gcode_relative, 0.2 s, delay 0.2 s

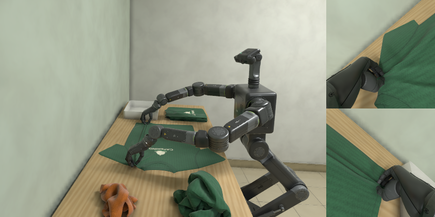R 694 -301 14, 3 0 -100, 100 0 3, 6, tips 16 40 121, 21 60 124, 4 63 124, -12 61 122, -27 63 109. L 686 313 14, 2 0 -100, -100 0 -2, 4, tips 16 -42 121, 20 -59 124, 4 -63 124, -12 -60 122, -28 -62 109. Base. Camera 515 1469 678, 3 -96 -29, -100 -5 5

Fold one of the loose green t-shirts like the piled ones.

T1 G91 G1 X-0.3 Y-0.1 Z0.3 A0.0 B0.0 C0.0 S6.5
T1 M100 (thumb) 1.0 11.3 -3.6
T1 M100 (index) 0.0 -5.4 -1.6
T1 M100 (middle) 0.0 -2.8 -0.8
T1 M100 (ring) 0.0 -2.6 0.0
T1 M100 (little) 0.0 -2.2 0.0
T2 G91 G1 X0.0 Y0.0 Z0.0 A0.0 B0.0 C0.0 S0.0
T2 M100 (thumb) 1.5 -11.5 -5.0
T2 M100 (index) 0.1 7.5 -2.7
T2 M100 (middle) 0.0 4.2 -1.6
T2 M100 (ring) 0.0 1.1 0.0
